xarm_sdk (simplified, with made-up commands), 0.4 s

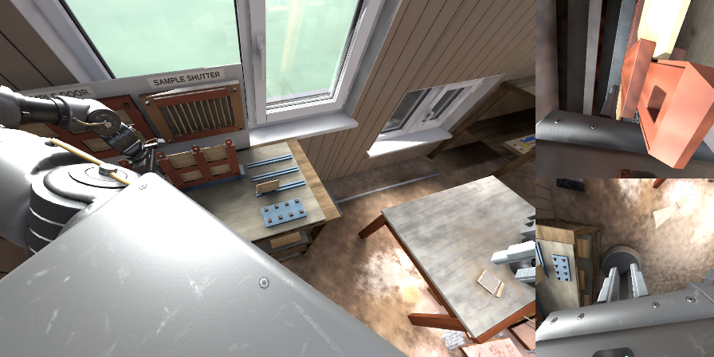R 380 -259 390, 0 -1 -100, -29 -96 0, 22. L 225 646 123, 10 -9 -99, -64 -77 0, 22. Base. Head 34 54. Camera 110 41 707, 48 33 -81, 56 -83 0
right.set_servo_cartesian([380.0, -259.1, 389.9, 179.7, -0.1, -16.7])
right.set_gripper_position(170)
left.set_servo_cartesian([225.4, 645.5, 123.3, 179.9, -7.7, -39.4])
left.set_gripper_position(170)
base.move(0.0, 0.0, 0.0)
head.move(34.3, 54.3)

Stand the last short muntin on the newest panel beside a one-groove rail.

right.set_servo_cartesian([380.0, -259.5, 390.0, 179.7, -0.1, -16.7])
left.set_servo_cartesian([223.6, 643.3, 143.8, 179.9, -7.6, -39.4])
